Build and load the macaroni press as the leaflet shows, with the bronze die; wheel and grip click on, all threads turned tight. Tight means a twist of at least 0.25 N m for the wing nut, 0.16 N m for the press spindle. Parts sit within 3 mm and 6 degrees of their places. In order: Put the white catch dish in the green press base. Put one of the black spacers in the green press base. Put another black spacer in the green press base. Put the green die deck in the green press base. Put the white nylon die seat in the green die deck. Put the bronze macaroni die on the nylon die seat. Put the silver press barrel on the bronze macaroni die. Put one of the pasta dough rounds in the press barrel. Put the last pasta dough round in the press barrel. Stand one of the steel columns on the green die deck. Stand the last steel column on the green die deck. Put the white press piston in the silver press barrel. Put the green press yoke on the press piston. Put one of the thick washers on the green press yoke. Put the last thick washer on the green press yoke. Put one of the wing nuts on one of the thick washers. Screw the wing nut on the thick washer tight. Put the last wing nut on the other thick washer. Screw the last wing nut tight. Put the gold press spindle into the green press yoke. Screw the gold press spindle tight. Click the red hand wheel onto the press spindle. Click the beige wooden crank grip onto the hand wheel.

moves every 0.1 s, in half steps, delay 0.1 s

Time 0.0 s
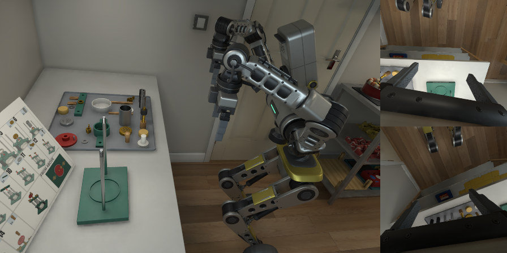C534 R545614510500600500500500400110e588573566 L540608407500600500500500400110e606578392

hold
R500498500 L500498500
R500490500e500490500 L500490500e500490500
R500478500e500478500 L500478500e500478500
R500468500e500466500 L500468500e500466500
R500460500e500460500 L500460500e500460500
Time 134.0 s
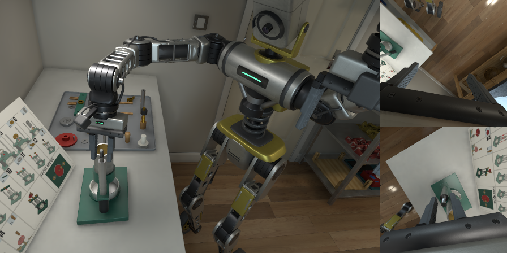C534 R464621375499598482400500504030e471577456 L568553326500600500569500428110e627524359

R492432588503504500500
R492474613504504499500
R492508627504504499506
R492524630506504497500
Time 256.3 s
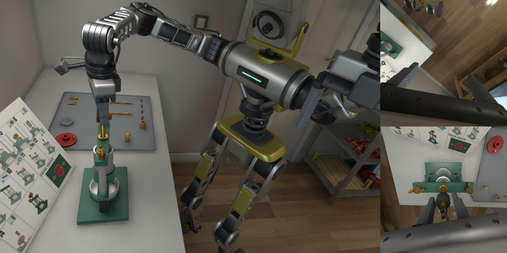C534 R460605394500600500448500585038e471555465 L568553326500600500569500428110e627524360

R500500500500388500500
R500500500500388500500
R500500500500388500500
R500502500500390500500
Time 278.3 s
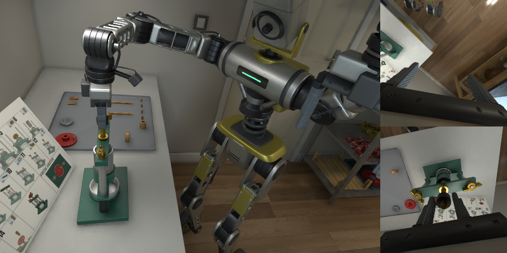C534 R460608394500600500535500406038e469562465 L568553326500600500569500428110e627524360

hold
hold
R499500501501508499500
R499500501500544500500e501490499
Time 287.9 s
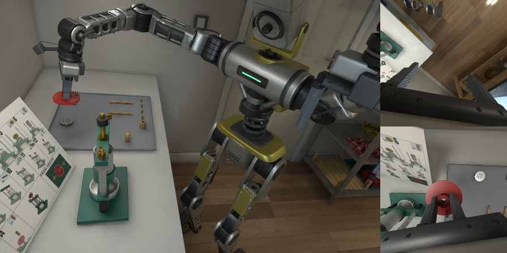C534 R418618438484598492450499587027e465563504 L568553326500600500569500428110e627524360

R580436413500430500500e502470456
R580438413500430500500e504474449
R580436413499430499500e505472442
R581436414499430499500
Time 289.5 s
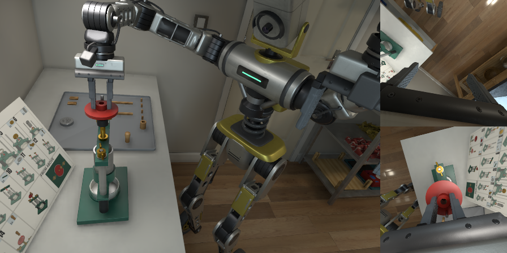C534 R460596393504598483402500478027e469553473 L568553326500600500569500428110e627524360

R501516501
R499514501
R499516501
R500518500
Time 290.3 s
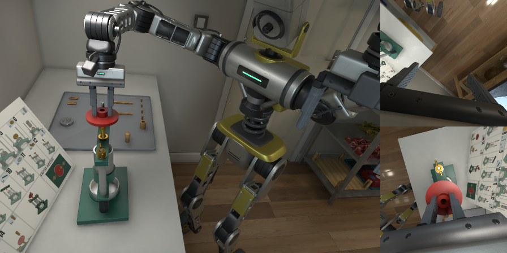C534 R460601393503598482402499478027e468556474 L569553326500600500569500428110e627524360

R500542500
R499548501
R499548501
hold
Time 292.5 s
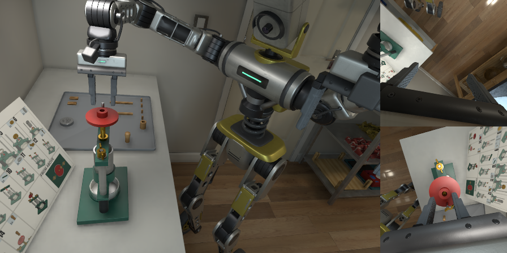C534 R460593397502599483402499482037e469552475 L568553326500600500569500428110e627524360

R503548602508526500503
R505574609508530500500
R505576612508530500500
R506574610509530497500
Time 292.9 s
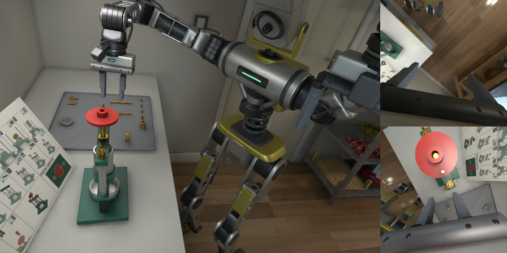C534 R461602419499599488400499502040e466554494 L568553326500600500569500428110e627524360

R506574610509528497500
R506574610509528497500
R508574609509528497500e525538590
R506578602509528497500
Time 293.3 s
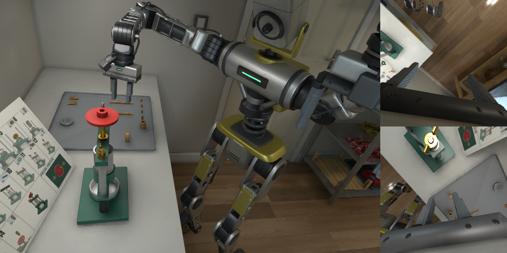C534 R462618442499600494403500523040e468564515 L568553326500600500569500428110e627524360

R507582591507524499500
R505590575507520499500
R503594558504516499500
R501596541503510497500
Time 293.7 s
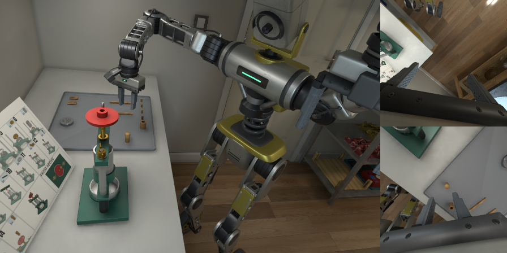C534 R464637460499600499408500540040e474572531 L568553326500600500569500428110e627524360

R501598527501506499500
R501596513
R500588506501502501500
R500568503
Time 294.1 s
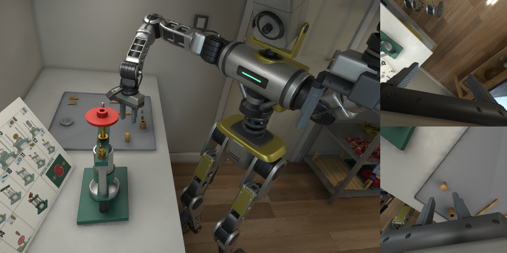C534 R464657466500600500410500543040e475577533 L568553326500600500569500428110e627524360

R500548500
R501524499
R500508500
R500500500
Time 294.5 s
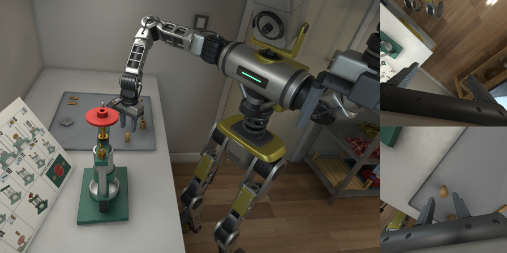C534 R464666466500600501410499544040e473579529 L568553326500600500569500428110e627524360

hold
R500502500
R499514499499500499500
R497528500
R497536500
R500538500
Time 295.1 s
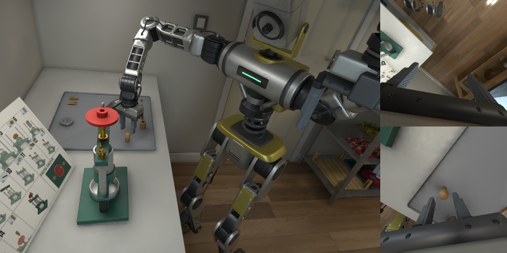C534 R464669466500600500410500544040e473579528 L568553326500600500569500428110e627524360

R500532500
R500522500
R500512500
hold
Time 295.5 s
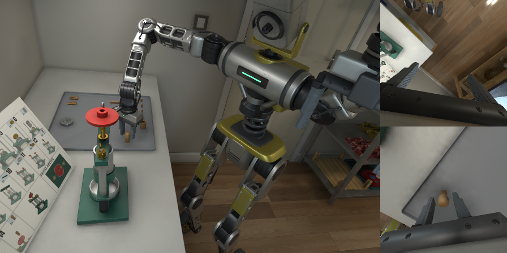C534 R464676466500600500410500544040e471581525 L568553326500600500569500428110e627524360

hold
R500498500500500500460
hold
hold
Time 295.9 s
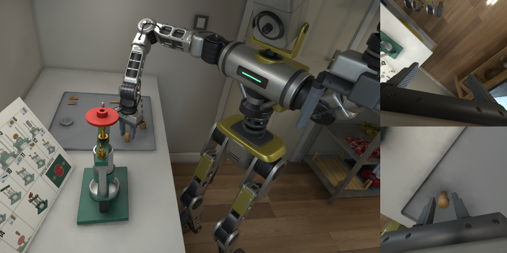C534 R464676466500600500410500544023e471581525 L568553326500600500569500428110e627524360

R500500500
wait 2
R500484500
R500462500
R500434500
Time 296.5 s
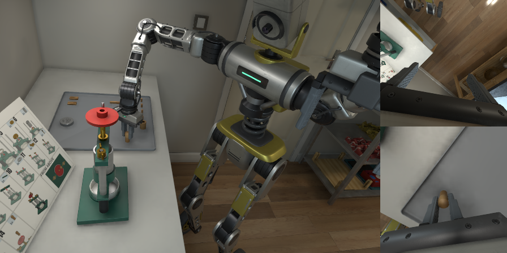C534 R464675466500600500410500544021e471581526 L568553326500600500569500428110e627524360

R500414497
R499396487500498500500
R498390472500494500500
R497394450501490499500e485472473
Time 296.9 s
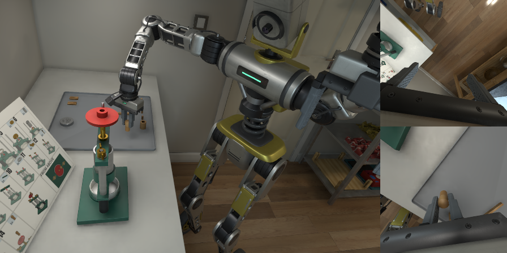C534 R463657465500600499410500543021e475578532 L568553326500600500569500428110e627524360

R494402431503488500500e469466444
R493408421501486501500e467460434
R493412418500484500500
R492412416500484500500
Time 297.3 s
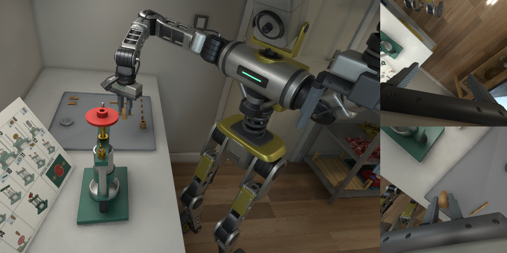C534 R462633449500600500406500534021e468569518 L568553326500600500569500428110e627524360

R492412416500484500500
R492414416500486500500
R492412416500486500500
R492412416500484500500e500454417
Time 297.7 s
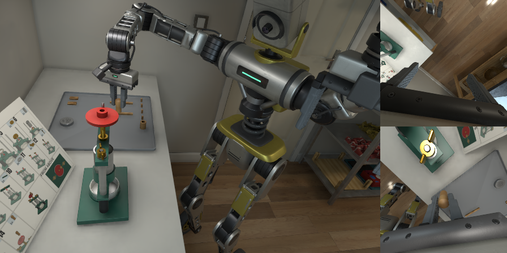C534 R461615431500600501403500523021e465560501 L568553326500600500569500428110e627524360

R492412416499484501500e507452415
R493414418499484501500
R493414418500486500500
R493422423500486500500
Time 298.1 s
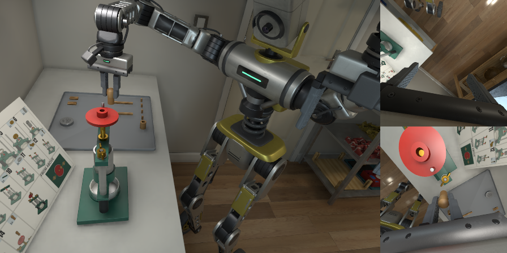C534 R459598416500600500401500513021e467553487 L568553326500600500569500428110e627524360

R494436433500488500500
R495476457499492501500
R498510480
R497518494
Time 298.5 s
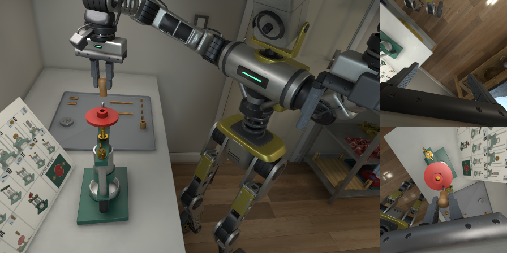C534 R458585402500600501400500504021e472548471 L569553326500600500569500428110e627524360

hold
hold
hold
R500506503
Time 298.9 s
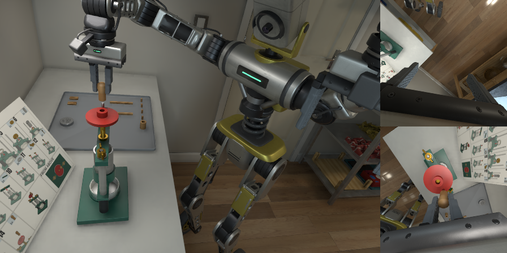C534 R458588401500600500400500504021e471549470 L568553326500600500569500428110e627524360

R500512503501500499500
R501516501
R501516499
R500516500
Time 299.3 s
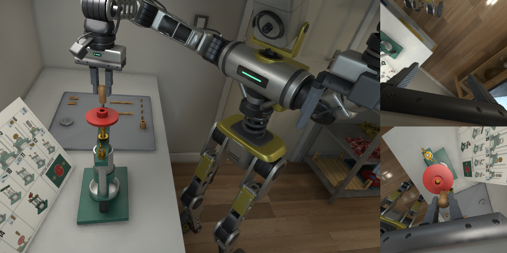C534 R458590402500600501400500504021e471550471 L568553326500600500569500428110e627524360

R500518500
R500520500
R500520500
R500520500
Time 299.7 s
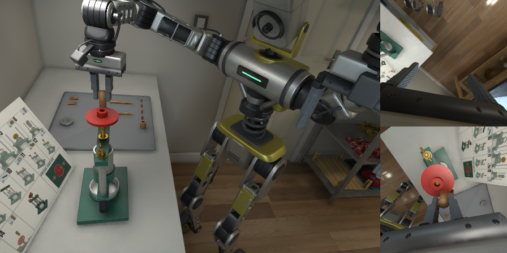C534 R458594402500600501400500504021e470551471 L568553326500600500569500428110e627524360

R501520501
R500524500
R500530500
hold
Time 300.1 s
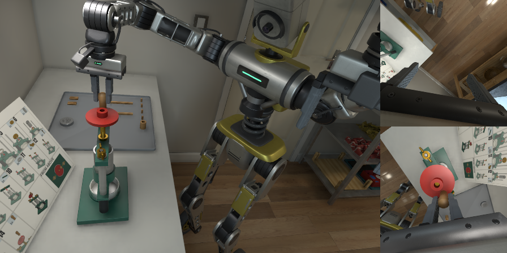C534 R458595402500600500400500504021e469552472 L569553326500600500569500428110e627524360

R500532500
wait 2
R500522500
R500512500
R501504501
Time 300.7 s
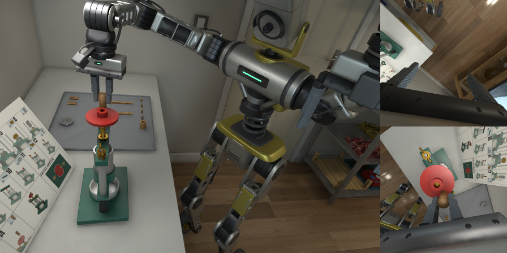C534 R458595402499600500400499504021e469552472 L569553326500600500569500428110e627524360

R501496501
R501494501
hold
hold
R501494501499500499512
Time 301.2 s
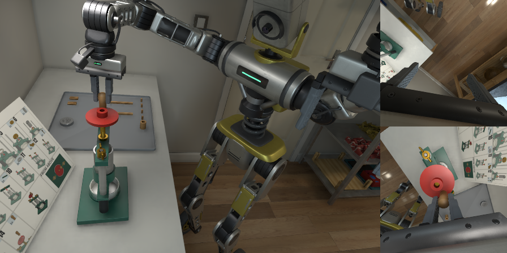C534 R458595402500600501400500504021e470552472 L568553326500600500569500428110e627524360

hold
hold
hold
R499494499
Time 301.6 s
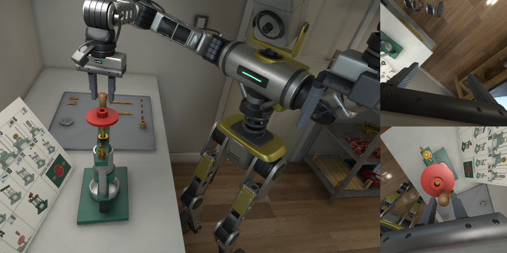C534 R458594402500600500400500504033e469552472 L568553326500600500569500428110e627524360

R500478500
R506462506
R512454513
R530462535e502474531
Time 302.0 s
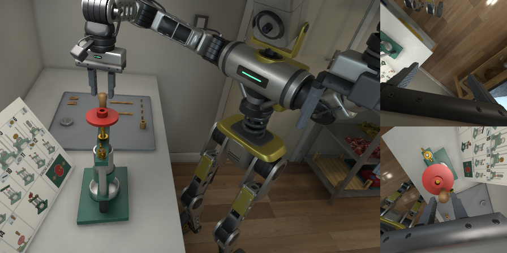C534 R459590402500600500400500504033e470550472 L568553326500600500569500428110e627524360

R552480561
R569494581
R575500586
R572502581
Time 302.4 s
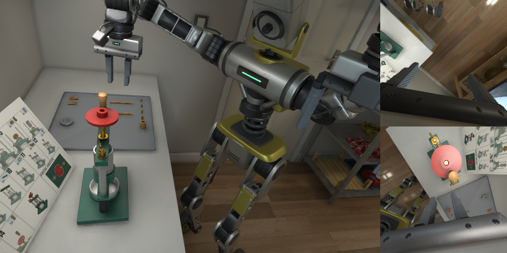C534 R469585413500600500400500504033e469547484 L568553326500600500569500428110e627524360

R564500572
R553500558
R536500540
R521500522
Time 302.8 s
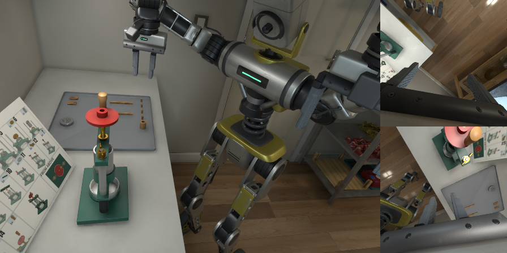C534 R482585429500600499400500504033e469548497 L568553326500600500569500428110e627524360

R508500509
hold
hold
hold
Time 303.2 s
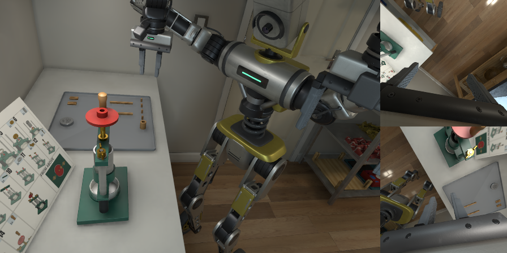C534 R485585432500600500400500504033e469548500 L568553326500600500569500428110e627524360

hold
hold
hold
hold
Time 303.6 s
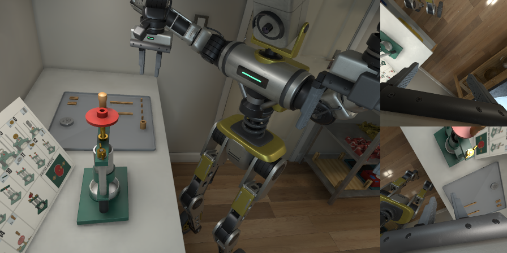C534 R485585432500600500400500504033e469548500 L568553326500600500569500428110e627524360

hold
hold
hold
hold
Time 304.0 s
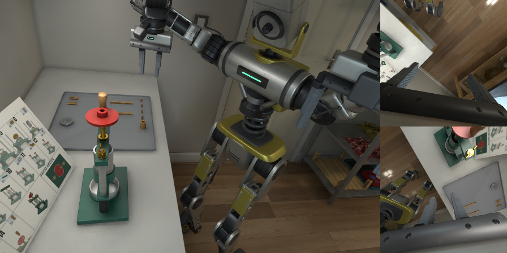C534 R485585432500600500400500504033e469548500 L568553326500600500569500428110e627524360

done
